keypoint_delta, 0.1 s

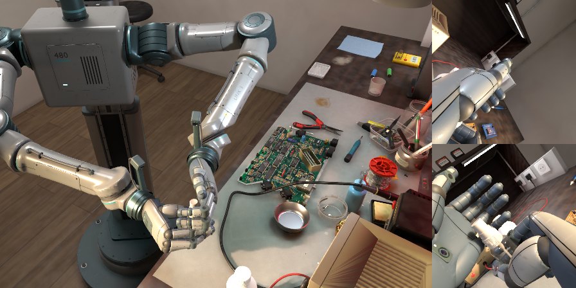R -15 589 438, 99 15 4, 4 -3 -100, 3, tips 15 34 121, 23 55 121, 5 48 120, -8 29 63, -18 31 56. L -82 496 408, -73 -2 -68, -68 -1 73, 0, tips 65 -95 80, 23 -73 107, 5 -75 112, -12 -70 107, -31 -63 93. Camera 694, 0 65 76, 100 0 0

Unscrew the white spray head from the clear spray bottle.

R500500500500499496500500505t503513496i498491496m500498499r500500499l501500501 L500501499t500499499i499513493m500515492r501514492l502511494
